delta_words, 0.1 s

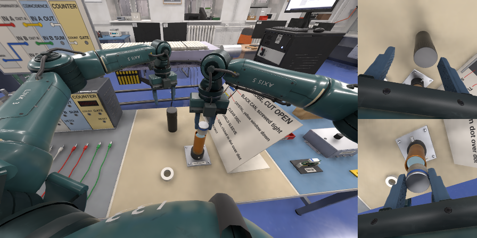R 88 301 309, -1 100 0, 100 1 -6, 37. L -66 304 490, 0 100 -1, 89 0 46, 75. Base. Head 18 41. Camera 498, 0 66 75, 100 0 0

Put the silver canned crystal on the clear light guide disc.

R left 1 down 2 away 1 tipaway 0 close 8 L right 0 tipaway 0
